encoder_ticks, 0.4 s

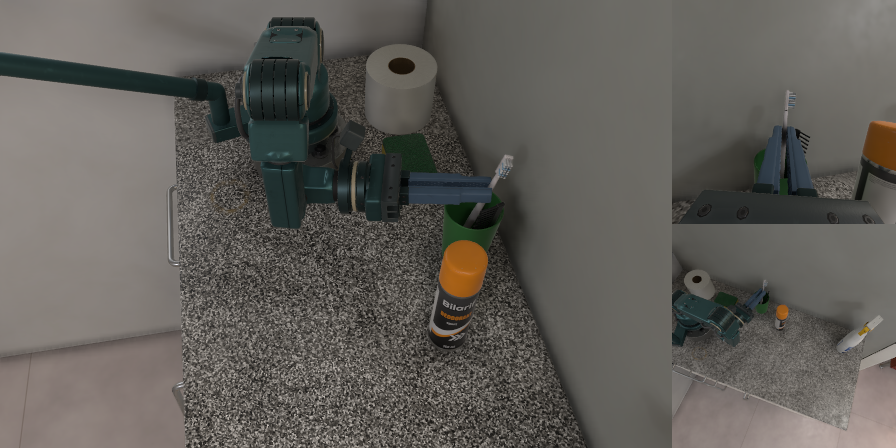R joints 24 59 129 95 96 -8, 265 138 135, 50 86 9, 87 -50 0, 7. Camera 687 -225 735, -58 24 -78, 39 92 -1
2319,2716,3520,3132,3142,1954,7

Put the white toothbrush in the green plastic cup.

2325,2768,3493,3124,3139,1930,0
